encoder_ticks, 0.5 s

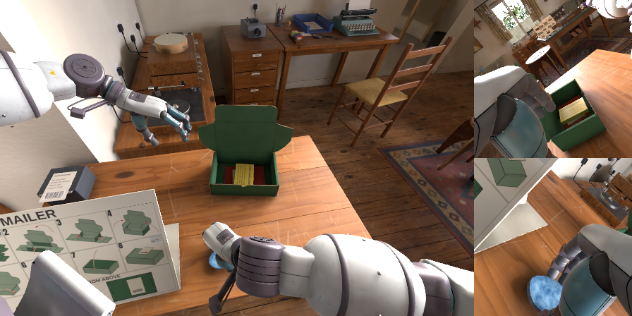R joints 80 23 -102 132 22 -68 52, 333 170 808, 1 2 -100, 43 90 2, 49, tips 21 17 153, 30 87 155, 6 86 154. L joints 114 100 -104 115 -47 49 110, 503 447 995, 12 -23 -97, -46 85 -26, 82, tips 22 -6 153, 30 -109 155, 6 -109 155. Torso joints 477. Base. Head 29 49. Camera 186 38 1437, 58 32 -75, 48 -88 0
2959,2314,886,3555,2294,1278,2638,49,21,17,153,30,87,155,6,86,154,3346,3181,866,3353,1518,2600,3303,82,22,-6,153,30,-109,155,6,-109,155,477,0,0,2048,2373,2600

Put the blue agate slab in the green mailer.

2973,2312,889,3566,2307,1269,2645,34,23,42,149,30,73,151,6,79,152,3346,3180,865,3353,1517,2599,3303,82,22,-7,153,30,-109,154,6,-108,155,478,0,0,2048,2371,2598
